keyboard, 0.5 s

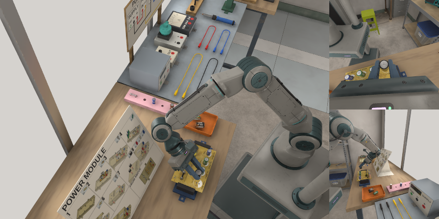R 170 1023 446, 63 66 -41, -55 1 -83, 23. Camera 1140, 4 82 58, 100 -5 0

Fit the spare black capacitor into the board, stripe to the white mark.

> d5 f28 s6 i1 q9 j2 x23
